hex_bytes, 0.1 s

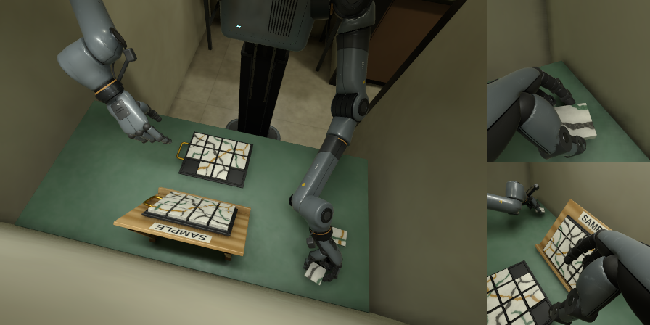R -203 547 349, 37 91 19, 36 4 -93, 42, tips 17 6 124, 27 86 125, 6 44 75, -13 40 66. L 273 791 -5, -30 80 -51, -91 -7 42, 30, tips 16 -13 124, 26 -75 125, 6 -44 65, -13 -41 58. Base. Camera 825, 5 91 42, 100 -5 0

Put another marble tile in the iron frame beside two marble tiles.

8008008008008008008FB8008008008008008008008008008008008007D98C2778850809795D6F8008008008007F1807800800800800800800800800800
